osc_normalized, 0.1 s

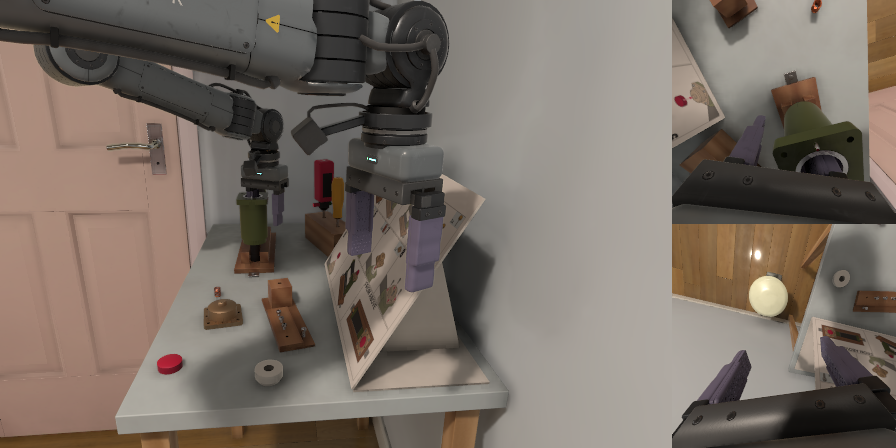R 253 -240 239, 0 0 -100, 0 100 0, 94. L 333 314 121, 0 0 -100, -63 78 0, 50. Base. Camera -11 -576 414, 49 82 -31, 86 -51 2

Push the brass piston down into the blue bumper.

[0.000, 0.000, 0.000, 0.000, 0.000, 0.000, -1.00, -0.002, 0.003, -0.003, 0.000, 0.000, 0.000, -0.07, 0.000, 0.000, 0.000]
